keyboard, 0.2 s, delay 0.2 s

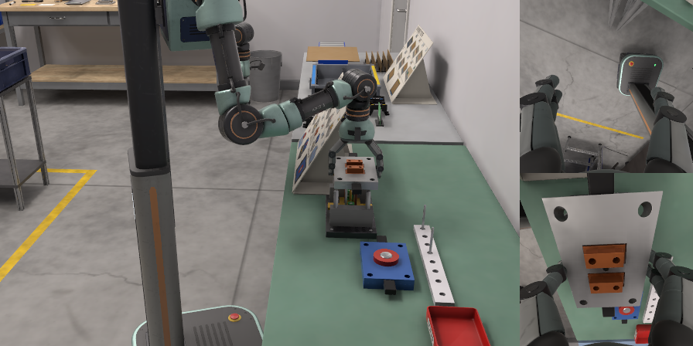R 242 641 1459, 1 100 1, 100 -1 -9, 103, tips 0 -61 146, 12 59 147, -12 59 147. L -71 628 2079, 0 100 0, 24 0 -97, 126, tips 0 75 145, 12 -74 147, -12 -74 147. Base. Camera 783, -1 40 91, 100 2 0

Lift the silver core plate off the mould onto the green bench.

R> d41 f1 w17 i1 x15
